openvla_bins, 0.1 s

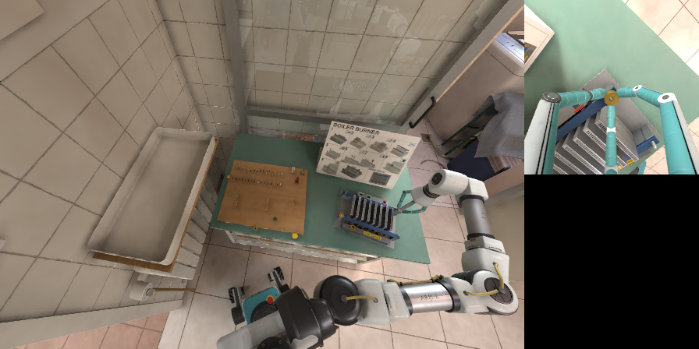R 677 173 967, 1 51 86, -2 86 -51, 19, tips 0 -16 199, 13 8 199, -14 7 199. Base. Camera 993, -1 -50 -86

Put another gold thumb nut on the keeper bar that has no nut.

128 128 128 128 128 128 36 128 126 128 129 129 128 126 130 128 128 128 128
